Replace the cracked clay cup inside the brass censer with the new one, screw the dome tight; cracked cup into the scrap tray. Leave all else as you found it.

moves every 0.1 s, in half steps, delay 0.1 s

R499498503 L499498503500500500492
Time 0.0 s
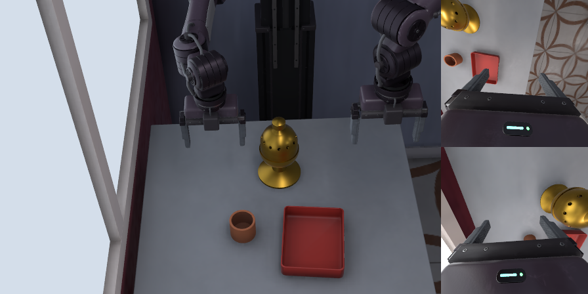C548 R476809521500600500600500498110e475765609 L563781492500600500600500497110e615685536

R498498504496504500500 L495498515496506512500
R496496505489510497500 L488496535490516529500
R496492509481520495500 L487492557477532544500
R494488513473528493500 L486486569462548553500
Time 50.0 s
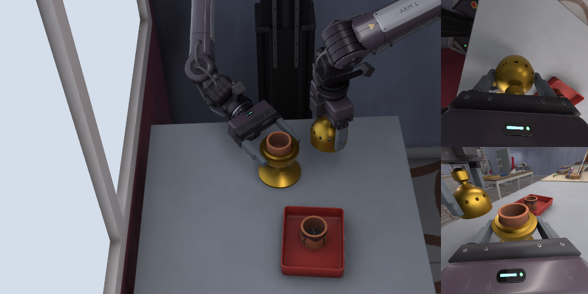C548 R513820521560517422420500440090e474759633 L539812527500600500542500409083e608720540

L449458496500436500500e445448463
L446464495500436500500e441448468
L440470494500434500500e436462475
L439480495500436500500e436474483
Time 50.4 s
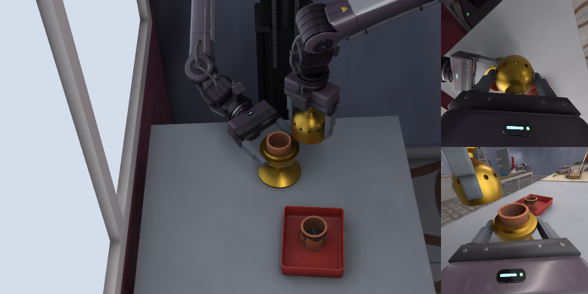C548 R513820521560517422420500440090e474759633 L528803525500600500580500440083e596709532

L440496494500438500500e438492490
L445512493498444501500e448512499
L463532497498466501500
L482544501
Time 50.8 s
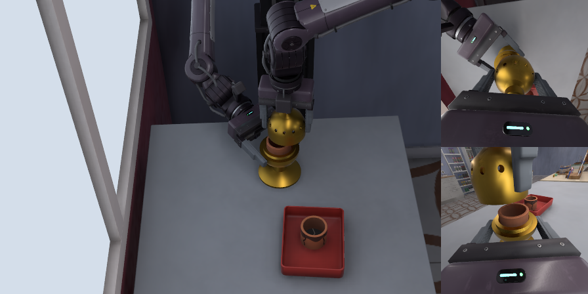C548 R513820521560517422420500440090e475759633 L515802523500600500598500483083e583707529

L497536502
L499520503e500522507
L501508502e503516505
Le501506502
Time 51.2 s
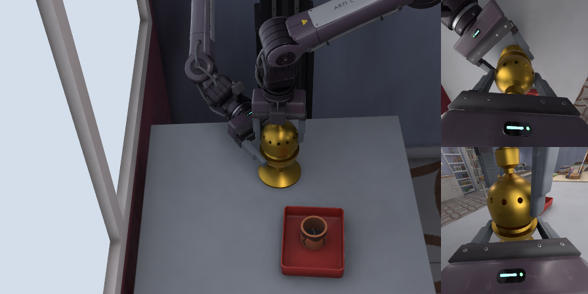C548 R513820521560517422420500440090e474759633 L512810523500600500599500487083e579714531

hold
hold
L502500503
L500504504
L500506504
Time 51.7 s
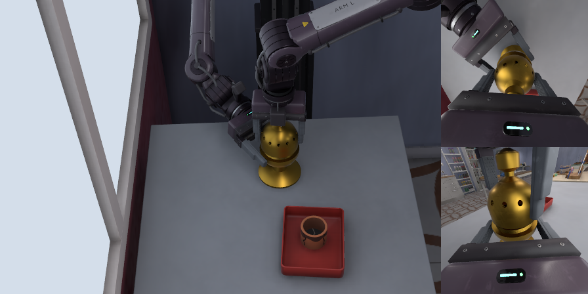C548 R513820521560517422420500440090e475759633 L512811523500600500599500487083e579714531

L499508503
L501506502
hold
hold
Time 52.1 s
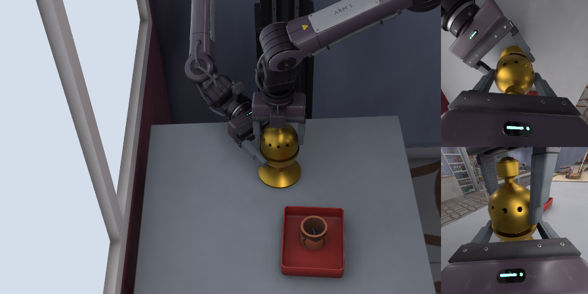C548 R513820521560517422420500440090e474759633 L512812523500600500599500487083e579715531

L501500502500532500500
L501500502500568500500e489478493
L498500501500592500500
L498500501500604500500
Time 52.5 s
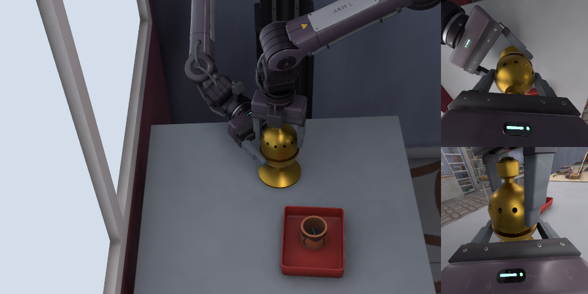C548 R513820521560517422420500440090e474759633 L512812523500600500589500455083e578711530

L498500501500608500500e483462491
L498500501500608500500
L499500503500610500500
L499500503500610500500e476464496
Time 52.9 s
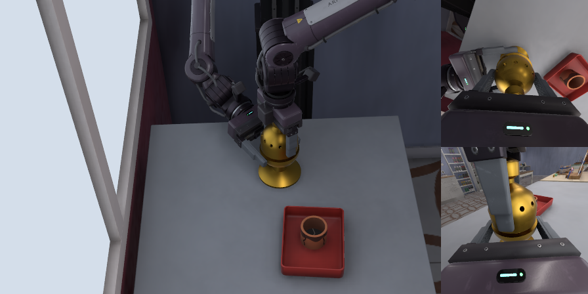C548 R513820521560517422420500440090e474759633 L512812523500600500527500404083e574703528

L498500504500610500500
L498500504500610500500e474462499
L498500504500610500500
L498500504500610500500e478478502
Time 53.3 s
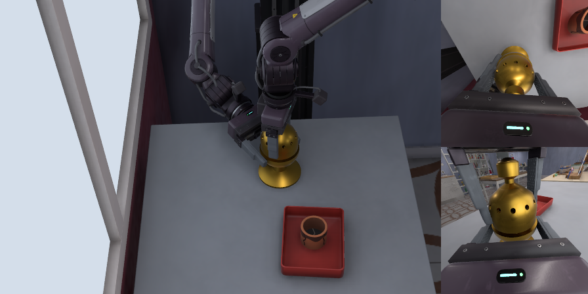C548 R513820521560517422420500440090e475759633 L512813523500600500446500416083e568695528

L499500505500610500500e491496501
L499500505500610500500e496502500
L500500504500610500500e493500500
L500500504500610500500e496500500
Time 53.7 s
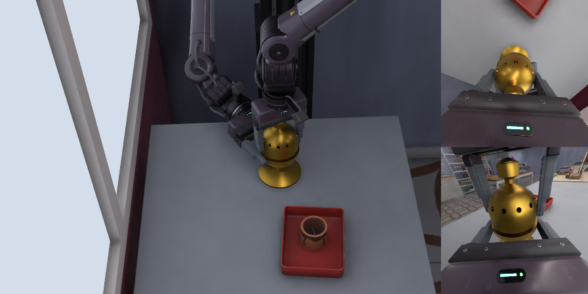C548 R513820521560517422420500440090e474759633 L512813523500600500401500484083e567693528

L500500504500610500500e497506499
L500500504500610500500e500506500
L500500504500610500500e500506500
L500500504500610500500e498500501
